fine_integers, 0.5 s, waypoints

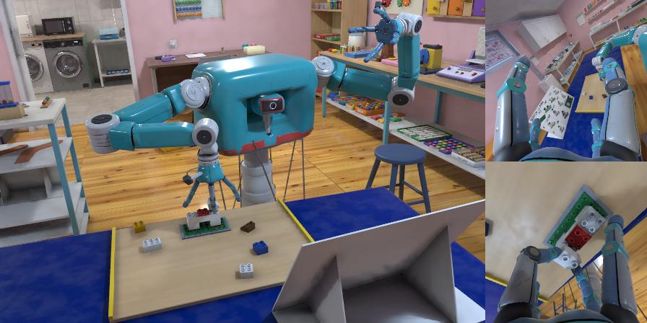R 315 -346 96, -1 1 -100, -92 40 1, 25, tips 0 -19 122, 80 0 120, 0 20 122, -76 0 121. L 390 187 518, 19 -98 -7, -96 -20 21, 126, tips 0 73 123, 73 0 123, 0 -73 123, -73 0 123. Base. Camera 1319 -800 658, -81 45 -37, 51 86 -6
31508,-34619,9612,-17166,26269,229,2495,0,-1883,12216,8047,0,12030,0,1952,12231,-7569,0,12141,39039,18709,51760,14868,-9805,11659,12610,0,7272,12312,7281,0,12307,0,-7281,12308,-7280,0,12308,0,0,0

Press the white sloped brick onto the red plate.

31475,-34657,8522,-17685,26062,-164,1051,0,609,10568,8438,0,11715,0,-1476,9667,-7534,0,12156,39043,18706,51758,14867,-9805,11659,12610,0,7274,12311,7282,0,12307,0,-7282,12307,-7282,0,12307,0,-1,-3
